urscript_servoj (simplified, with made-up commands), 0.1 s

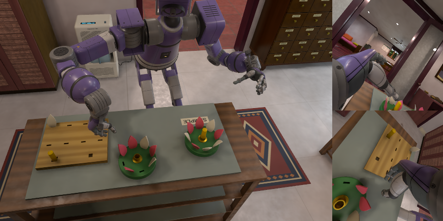R joints 116 74 -81 100 -90 107 -46, 442 -373 838, -4 51 -86, -38 -81 -46, 31, tips 15 24 124, 24 70 125, 7 70 125, -10 40 66. L joints 13 27 34 128 108 -43 11, 436 254 946, 40 -91 -12, -86 -33 -38, 96, tips 15 12 123, 21 -106 124, 4 -106 125, -13 -107 122. Torso joints 298. Base. Camera 1055 -346 1612, -63 23 -74, 30 95 3
right: servoj([2.0263, 1.2836, -1.4101, 1.7438, -1.5672, 1.8657, -0.8043])
right: rq_move(173)
right: set_thumb([0.015, 0.024, 0.124])
right: set_index([0.024, 0.070, 0.125])
right: set_middle([0.007, 0.070, 0.125])
right: set_ring([-0.010, 0.040, 0.066])
left: servoj([0.2352, 0.4626, 0.5991, 2.2397, 1.8779, -0.7451, 0.1967])
left: rq_move(0)
left: set_thumb([0.015, 0.012, 0.123])
left: set_index([0.021, -0.106, 0.124])
left: set_middle([0.004, -0.106, 0.125])
left: set_ring([-0.013, -0.107, 0.122])
set_torso([0.298])
set_base([0.000, 0.000, 0.0000])

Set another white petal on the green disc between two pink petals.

right: servoj([1.9848, 1.4472, -1.3909, 1.8939, -1.4971, 1.8213, -0.6426])
right: rq_move(172)
right: set_ring([-0.010, 0.040, 0.065])
